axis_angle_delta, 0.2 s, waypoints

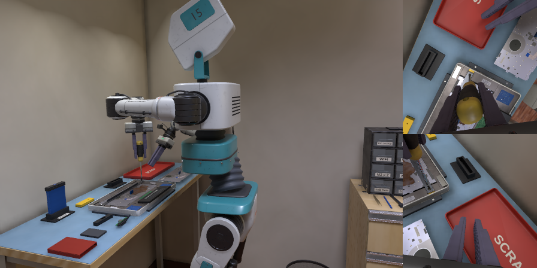R 460 -275 73, 40 47 -78, 76 -65 0, 16. L 436 -121 153, 0 0 -100, -82 -58 0, 33. Base. Camera -278 1112 449, 30 -94 -14, -95 -30 -2

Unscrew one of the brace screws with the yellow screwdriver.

right position: 0.0 0.0 -0.1
left position: 0.0 0.0 -0.2; rotation: 0.00 0.00 1.00 28.5; gripper: 2.3
base: 0.0 0.0 0.0
